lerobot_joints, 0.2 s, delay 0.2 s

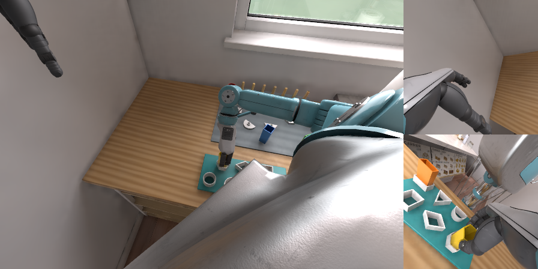R joints 11 54 -26 101 87 -94 -106, 268 -318 91, 1 -1 -100, -64 77 -1, 35, tips 15 21 124, 21 71 125, 4 71 125. L joints 104 5 -69 88 63 -105 74, 472 -27 499, 0 0 -100, -100 0 0, 96, tips 15 12 123, 21 -106 124, 4 -106 125. Torso joints 473. Base. Head -40 54. Camera 81 -47 660, 45 -38 -81, -64 -77 0
{"right_j1.pos": 10.5, "right_j2.pos": 54.4, "right_j3.pos": -26.1, "right_j4.pos": 100.9, "right_j5.pos": 87.5, "right_j6.pos": -94.2, "right_j7.pos": -106.5, "right_grip.pos": 36, "right_thumb_x.pos": 15.2, "right_thumb_y.pos": 21.1, "right_thumb_z.pos": 124.2, "right_index_x.pos": 20.9, "right_index_y.pos": 70.6, "right_index_z.pos": 125.2, "right_middle_x.pos": 3.9, "right_middle_y.pos": 70.9, "right_middle_z.pos": 124.9, "left_j1.pos": 103.8, "left_j2.pos": 5.4, "left_j3.pos": -69.5, "left_j4.pos": 87.8, "left_j5.pos": 63.5, "left_j6.pos": -105.3, "left_j7.pos": 74.2, "left_grip.pos": 100, "left_thumb_x.pos": 15.2, "left_thumb_y.pos": 12.0, "left_thumb_z.pos": 123.1, "left_index_x.pos": 21.2, "left_index_y.pos": -105.7, "left_index_z.pos": 124.2, "left_middle_x.pos": 4.1, "left_middle_y.pos": -106.2, "left_middle_z.pos": 125.3, "t1.pos": 472.9, "forward.pos": 0.0, "left.pos": 0.0, "turn_left.pos": 0.0, "pan.pos": -39.9, "tilt.pos": 53.9}

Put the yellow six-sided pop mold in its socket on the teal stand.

{"right_j1.pos": 10.4, "right_j2.pos": 54.5, "right_j3.pos": -26.1, "right_j4.pos": 101.1, "right_j5.pos": 87.4, "right_j6.pos": -94.0, "right_j7.pos": -106.4, "right_grip.pos": 42, "right_thumb_x.pos": 14.9, "right_thumb_y.pos": 17.4, "right_thumb_z.pos": 124.5, "right_index_x.pos": 21.1, "right_index_y.pos": 73.8, "right_index_z.pos": 125.4, "right_middle_x.pos": 4.1, "right_middle_y.pos": 74.5, "right_middle_z.pos": 125.2, "left_j1.pos": 103.8, "left_j2.pos": 5.4, "left_j3.pos": -69.5, "left_j4.pos": 87.8, "left_j5.pos": 63.5, "left_j6.pos": -105.3, "left_j7.pos": 74.2, "left_grip.pos": 100, "left_thumb_x.pos": 15.2, "left_thumb_y.pos": 12.0, "left_thumb_z.pos": 123.1, "left_index_x.pos": 21.2, "left_index_y.pos": -105.7, "left_index_z.pos": 124.2, "left_middle_x.pos": 4.1, "left_middle_y.pos": -106.2, "left_middle_z.pos": 125.3, "t1.pos": 472.9, "forward.pos": -0.1, "left.pos": 0.1, "turn_left.pos": 0.0, "pan.pos": -39.7, "tilt.pos": 53.8}
